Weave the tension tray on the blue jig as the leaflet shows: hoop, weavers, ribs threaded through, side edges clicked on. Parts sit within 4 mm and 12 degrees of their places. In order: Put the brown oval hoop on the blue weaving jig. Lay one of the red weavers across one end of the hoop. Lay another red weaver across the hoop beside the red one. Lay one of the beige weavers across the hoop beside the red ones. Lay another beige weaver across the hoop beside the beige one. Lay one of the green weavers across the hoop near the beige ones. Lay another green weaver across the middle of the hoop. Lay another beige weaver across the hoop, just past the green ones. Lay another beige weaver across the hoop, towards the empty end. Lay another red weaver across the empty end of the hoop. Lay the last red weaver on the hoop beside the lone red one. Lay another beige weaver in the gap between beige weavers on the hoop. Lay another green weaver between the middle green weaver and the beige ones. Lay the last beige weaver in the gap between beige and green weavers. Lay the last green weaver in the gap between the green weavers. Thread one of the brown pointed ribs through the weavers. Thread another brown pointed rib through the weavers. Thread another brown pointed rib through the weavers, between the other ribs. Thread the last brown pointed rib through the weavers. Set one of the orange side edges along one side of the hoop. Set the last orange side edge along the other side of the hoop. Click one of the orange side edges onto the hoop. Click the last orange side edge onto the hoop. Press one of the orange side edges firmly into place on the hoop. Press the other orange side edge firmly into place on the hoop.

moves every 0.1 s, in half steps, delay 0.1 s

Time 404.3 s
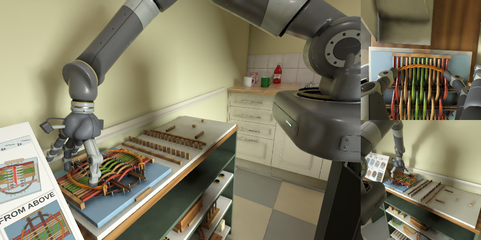C518 R425576374486597480418500557116t500429676i530624657m500569678r470622659e512447397

R503514500
R503518500
R503520500
R503520500m500499501
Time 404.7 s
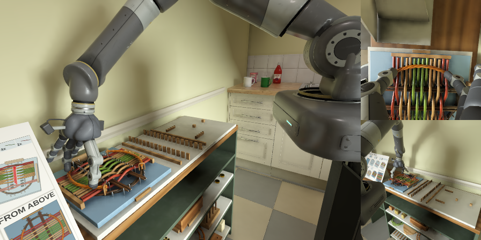C518 R425576374485597480418499557118t500429676i530624657m500570677r470622659e512448397

hold
hold
R503506500t500500501m500495502r500502498
R503492500m500486501
R504476499499504496500m500487500
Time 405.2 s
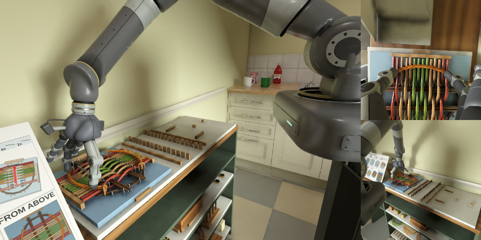C518 R425576374485597481418499557118t500429676i530624657m500570678r470622659e512447396

R508462497500510500500m500489500
R510470493502514503500m500488500
R513490493504518502500m500488498
R511500492504520502500m500488494
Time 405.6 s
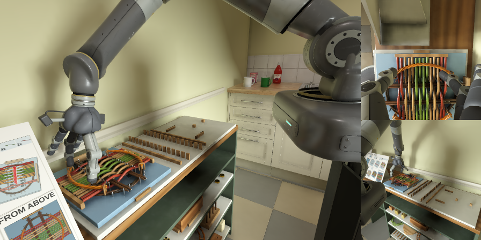C518 R427571373484597482422498563103t500428676i530624657m500554678r470621660e515442394

R511498492504520502500m500488487
R513498493504518502500m500488484
R510500493504518502500m500489489
R510502493504518502500m500490495
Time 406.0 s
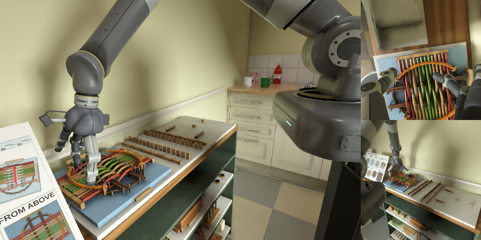C518 R429570372480597488432495574085t500428676i530624657m500537665r470621660e516437388

R511500492504518502500m500490499
R511498492505518504500m500487499
R511500492505518504500t500515500i500498501m500496498r500502498
R510500493504518502500t500511500i500501500m500497500r500503497
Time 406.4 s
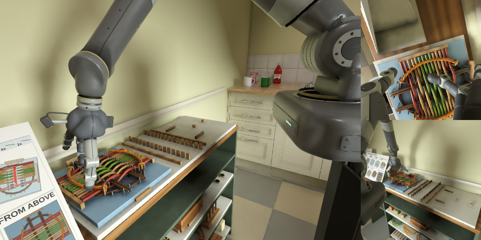C518 R431570370476597494444492582072t500428676i530624657m500524660r470621660e518434380

R510500493506518501500t500517499m500497500
R511500492506518501500t500512500r500504496
R510500490504518502500t500508499
R510500493504518502500t500502500
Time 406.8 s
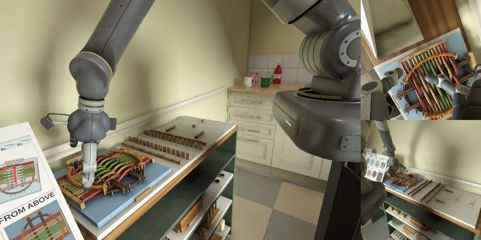C518 R434571369475597500456488589051t500445676i530625657m500519660r470620661e519431371

R511500495506518501500t500497500
R511500492506518501500t500494500
R510500490506518501500t500490500
R510500493504518499500t500488501i500498502m500496498r500503497
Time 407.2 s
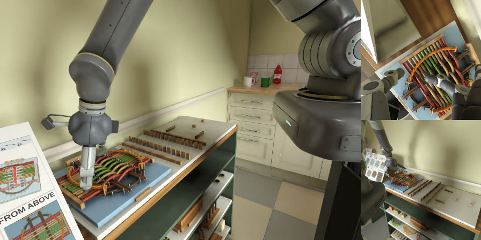C518 R436571367474596507469485594049t500446676i530625656m500518660r470620661e520430362

R510500493504518499500t500496502i500494506m500491496r500499500
R510500493506518501500t500505501i500493506m500488494r500496503
R511500492507518500500i500492506r500494504
R511500492507518500500i500492506m500495498r500496503
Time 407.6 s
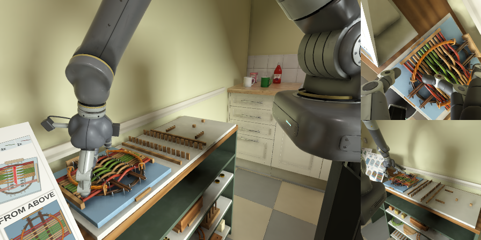C518 R438571366475596514483482597049t500439677i530620661m500511656r470615665e521430353

R510500493504518499500i500492506m500499500r500498501
R510506493504518499500i500492505r500500499
R508512494504516499500i500492505r500501499
R505520497504510499500i500492505r500503498
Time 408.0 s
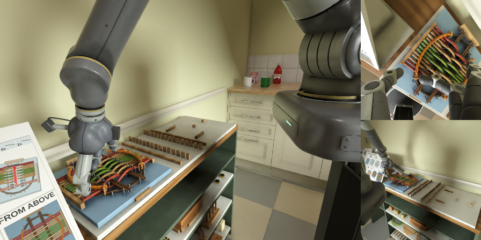C518 R441571364478595521497478598039t500444677i530610668m500506654r470605672e522432344

R502524499i500492505e487514492
R502518499i500492504r500504497
hold
Ri500496502
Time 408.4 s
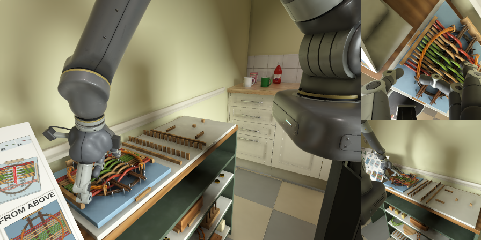C518 R441575364479595524501476597039t500444677i530601674m500506654r470604673e520434341

Ri500496502r500505497
Ri500497501
hold
hold
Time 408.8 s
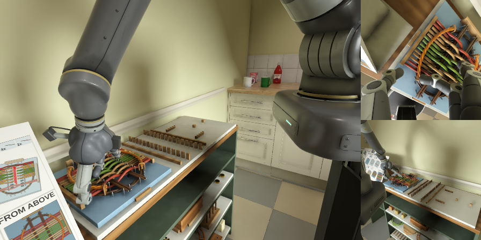C518 R441575363479595524501476597039t500444677i530595676m500506654r470605672e520434341

hold
hold
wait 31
R501508502
R501518502
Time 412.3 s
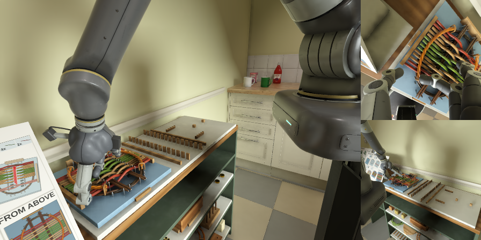C518 R441575363479595524501476597039t500444677i530595676m500506654r470608671e520434341

R500526500
R500528500
R500524500
R501518502
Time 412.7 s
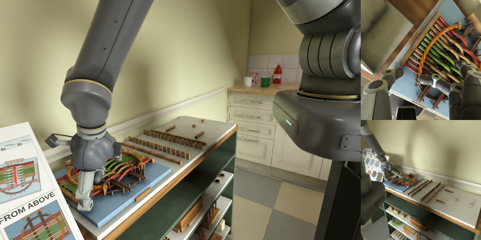C518 R441580363479595523501476597038t500445677i530595676m500506654r470608671e517437340

R500518503
hold
hold
R501516504504502499500
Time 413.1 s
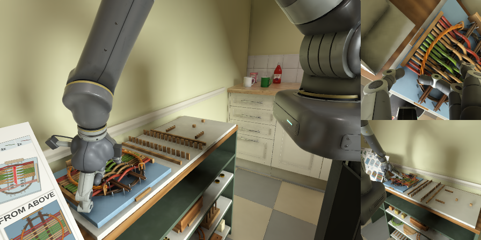C518 R441581363479595521501478598036t500447676i530595676m500506654r470608671e517437342

hold
Rt500494501i500498501m500502501r500499501
Rt500496502i500499501m500500501r500499500
Rm500499500
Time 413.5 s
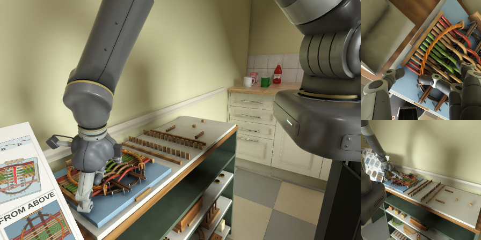C518 R441581363479595521501479598037t500447676i530594676m500507655r470607671e517437343

Rt500497502r500499500
Rr500496502
Ri500500499r500494503
Rr500494503
Ri500501499r500495502
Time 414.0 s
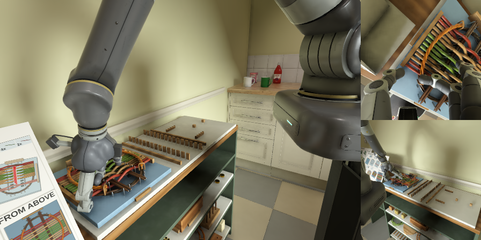C518 R441581363479596521501479598035t500447676i530594677m500506655r470604672e517437343

Ri500501500r500495502
Rr500496502
Rr500497501
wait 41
R499514506
R499512506
R501510504t500497501
R501508504
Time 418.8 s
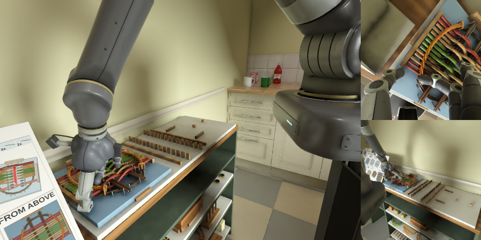C518 R441581363479596521501479598036t500447676i530594676m500506655r470594676e517437343

R500506503
hold
hold
hold
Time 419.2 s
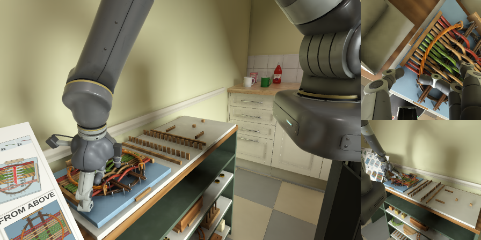C518 R441580363479595522501478598037t500446677i530594676m500506655r470594676e517437342

hold
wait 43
R501498504t500495501i500498501m500502501r500498501
R501490504t500497501i500499500m500501500r500499501
R501480502t500499500m500500499
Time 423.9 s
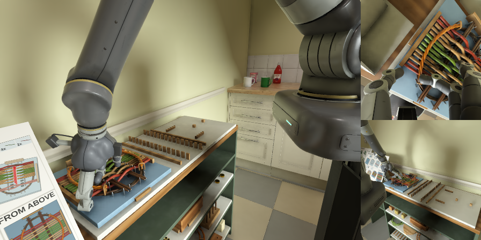C518 R441580363479595522501478597038t500445677i530594677m500506655r470594676e517437342

R501472502t500501500i500501500m500499499r500501500
R501474502
R501480502t500477499i500531480m500512506r500531480
R500488500t500482498
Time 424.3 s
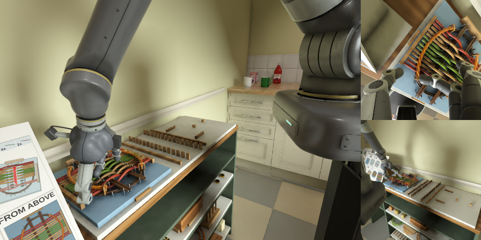C518 R442575364479595523501477597040t500443678i530595676m500506654r470596676e520434341

Rt500485498
hold
hold
Rt500502499
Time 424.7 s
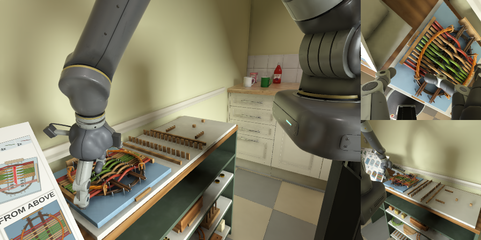C518 R442574364479595523501476597070t500425677i530623658m500518660r470624658e521433342

Rt500512499
Rt500514499
Rt500514500
Rt500511500
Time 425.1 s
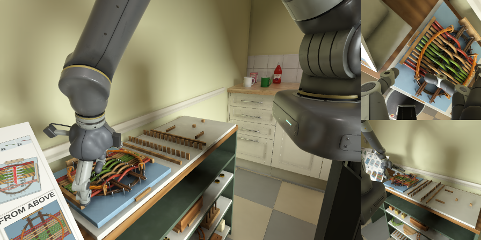C518 R442574364479595523501476597060t500435676i530624657m500518660r470624657e521433342

Rt500509500
hold
Rt500501500
Rt500497500
Rt500495500
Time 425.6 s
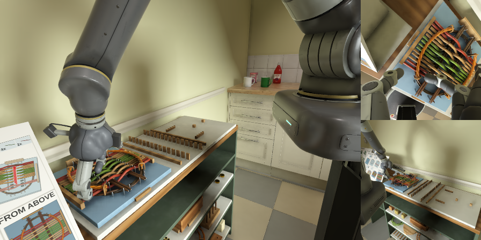C518 R442574364479595523501476597050t500445676i530624657m500518660r470624657e521433342

Rt500494500
Rt500486501i500500501m500497499r500499500
Rt500493501i500497503m500492496r500496503
Rt500493500i500500501m500501500r500501499
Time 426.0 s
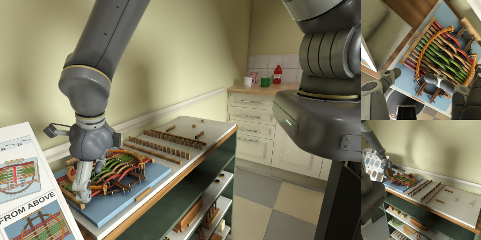C518 R442574364479595523501476597058t500435676i530625657m500517660r470623658e521433342

Rt500501499m500503501
hold
Rt500503500i500501499
Rt500503500
Rt500503500
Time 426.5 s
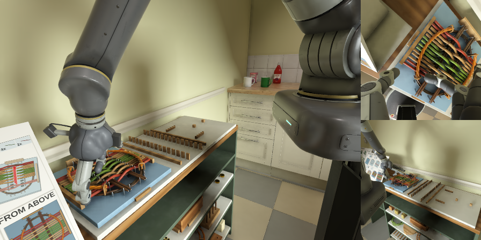C518 R442574364479595523501476597060t500435676i530624657m500518660r470625657e521433342

Rt500504500
Rt500504500
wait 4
Rt500495500
Rt500494501i500497502m500495498r500497503
Rt500490500i500501500m500500501r500500501
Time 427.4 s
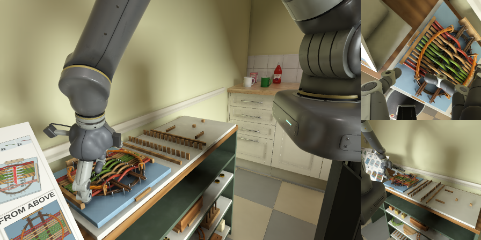C518 R442574364479595523501476597055t500439676i530624657m500518660r470625657e521433342

Rt500501500i500501499m500501501
Rt500502499
hold
Rt500502500
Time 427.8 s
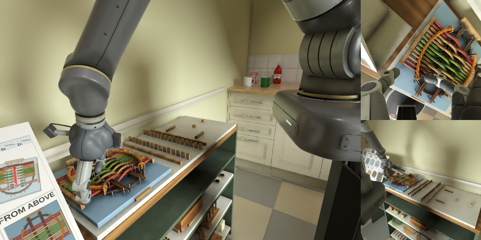C518 R442574364479595523501476597058t500436676i530624657m500518660r470624658e521433342

Rt500503500
Rt500504500
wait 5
Rt500489501m500498499
Rt500495501i500496504m500493496r500498501
Rt500496500i500501500m500501500r500501499
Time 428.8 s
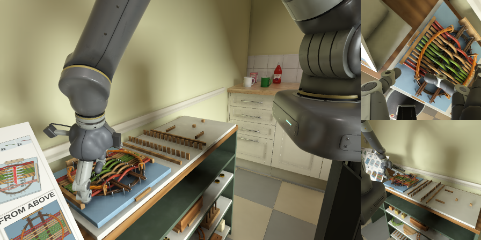C518 R442574364479595523501476597058t500436676i530624657m500517660r470624658e521433342

Rt500502499
Rm500504502
Rt500502500
Rt500502500
hold
Rt500502500
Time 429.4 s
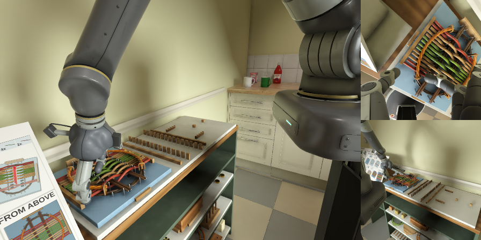C518 R442574364479595523501476597058t500437676i530623658m500518660r470623659e521433342

Rt500502500
Rt500502500
Rt500502500
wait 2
Rt500492501i500501499m500497499
Rt500498501i500498502m500492496r500498501
Rt500505501i500494505m500487493r500494505
Rt500508501i500491507m500490495r500492507
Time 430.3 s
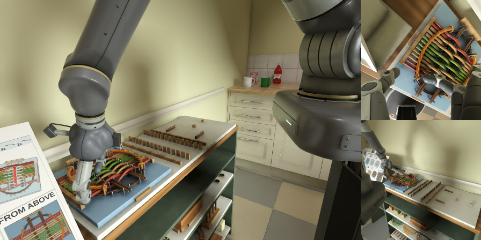C518 R442574364479595523501476597054t500436677i530622660m500513658r470620661e521433342

Ri500491507r500493505
Rt500492499i500509492m500511506r500510492
Rt500495498i500513489
Rt500494499m500502503
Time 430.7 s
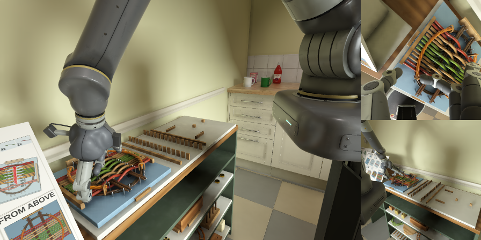C518 R442574364479595523501476597049t500439677i530615665m500511657r470618663e521433342

Rt500512501m500496501
Rt500513501m500496501
Rt500513501m500496501
Rt500513500m500496501
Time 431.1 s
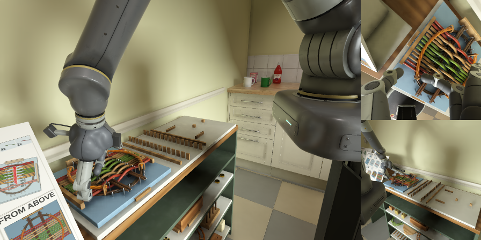C518 R442574364479595523501476597042t500446677i530620661m500511660r470623659e521433342

Rt500513500
Rt500513500m500496501
Rt500513499m500496501
Rt500513499
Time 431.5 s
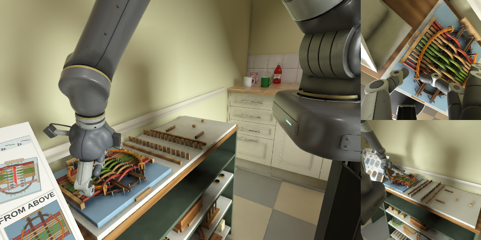C518 R442574364479595523501476597024t500459678i530620661m500506661r470623659e521433342

Rt500515497m500496501
Rt500516495m500496500
Rt500515495m500496500
Rt500513496m500496500
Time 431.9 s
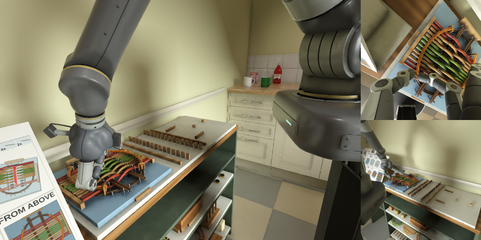C518 R442574364479595523501476597003t500476674i530620661m500502662r470623659e521433342

Rt500502499m500503500
R500502500t500481495m500519498
R499506498t500482489
R498506497t500486487
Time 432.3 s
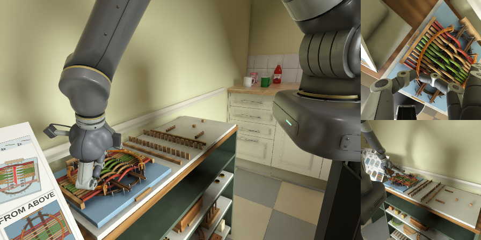C518 R442574364479595523501476597012t500475670i530620661m500510661r470623659e521434341

Rt500499490
R500500500t500504495
Rt500505499
Rt500504500
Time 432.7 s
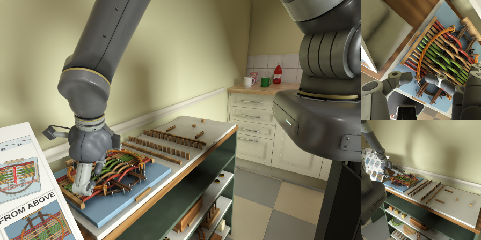C518 R441575363479595523501476597026t500470658i530620661m500519660r470623659e520434341

Rt500503500m500499500
Rt500506498i500503497m500493497r500500499
Rt500506500i500505496m500500499r500502498
Rt500504499i500503497m500495498r500501499
Rt500502501i500505495m500504502r500505496
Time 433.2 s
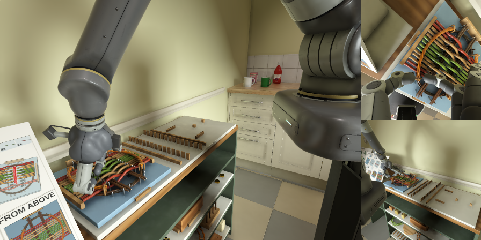C518 R441575364479595523501476597016t500476657i530620661m500516659r470621661e520434341

Ri500504496m500502501r500504496
R500506500t500502500
R500516500t500502500
R500524500
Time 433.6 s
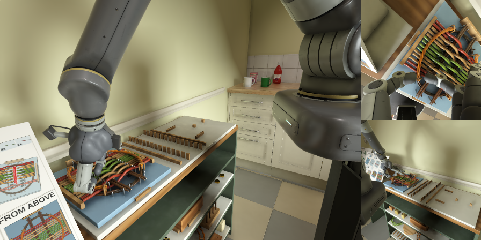C518 R441575364479595523501476597017t500478658i530620661m500518660r470624657e520435341

R500530500
R500528500
R500520500
R500512500
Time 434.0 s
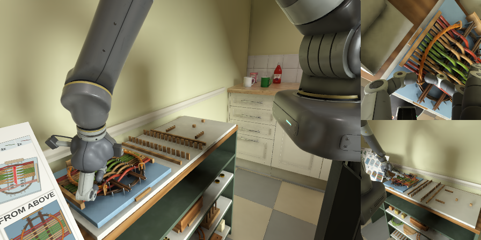C518 R441580363479595523501476597015t500480658i530620661m500518660r470625657e517438340

hold
hold
Rt500501500m500499500
Rt500505500m500495500
hold
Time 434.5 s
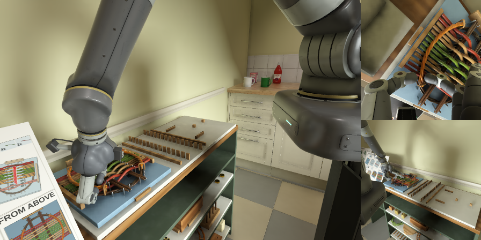C518 R441583363479595523501476597014t500480658i530620661m500518660r470625657e516439340

Rt500504500m500495500
Rt500504500m500501500
Rm500501500
Rt500504500
Rt500504500
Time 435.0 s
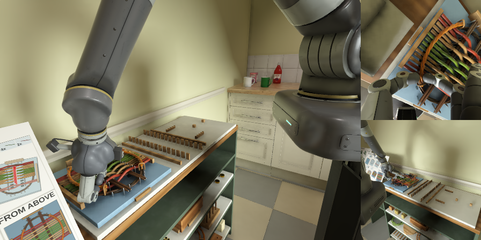C518 R441583363479595523501476597006t500486658i530620661m500515660r470625657e516439340

Rt500504500
Rt500500499m500499499
Rt500502498i500502498m500494497r500496503
Ri500499500m500493497r500494505
Rt500503498i500498501r500494505
R501498502i500499501m500493497r500494505
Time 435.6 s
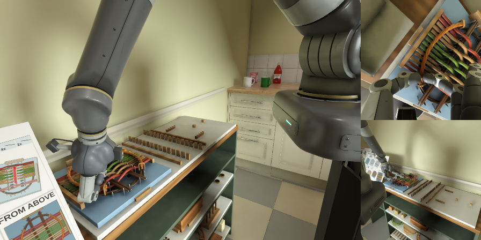C518 R441583363479595523501476597004t500488658i530616664m500514660r470621660e516439340

R500496500t500504497i500501499r500493505
R500494500t500505497i500501499m500492496r500493505
R500492500i500499501m500491496r500493505
Rt500506496i500495503m500490495r500493504
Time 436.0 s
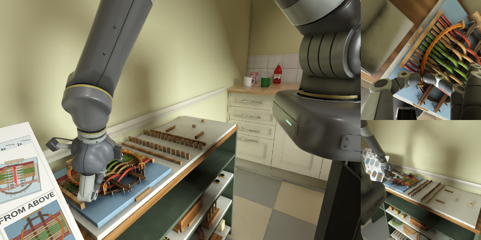C518 R441582363479595523501476597003t500488658i530615665m500514660r470613666e517439340

Ri500494504m500489495r500493505
Rt500507496m500489494r500493504
Rt500508495i500494504m500488493r500493504
Ri500493504m500487493r500492504
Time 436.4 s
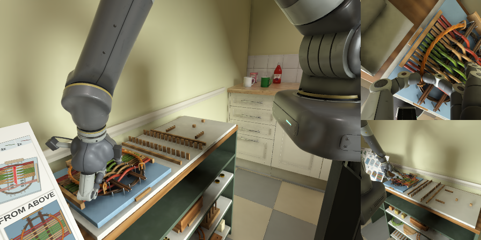C518 R441581363479595523501476597003t500488658i530610669m500514660r470605671e517438340

hold
Ri500495502r500495503
Ri500495502r500496502
Ri500494503
